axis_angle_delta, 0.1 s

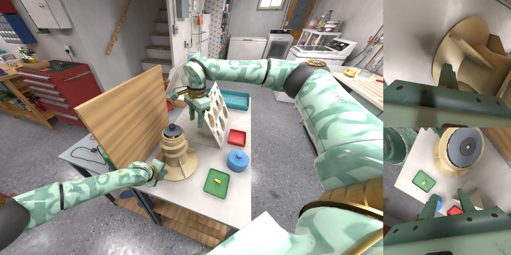R 495 -246 1120, 0 0 -100, 99 11 0, 50. L 492 -69 851, 33 -49 -81, 45 -67 59, 0. Base. Head -26 41. Camera 119 -38 1453, 68 -34 -65, -44 -90 0

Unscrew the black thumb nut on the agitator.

right position: 2.6 4.5 1.7; rotation: 0.00 0.00 -1.00 16.5
left position: 0.0 0.0 -0.2; rotation: 0.44 0.90 0.00 0.3; gripper: 0.1
base: 0.0 0.0 0.0
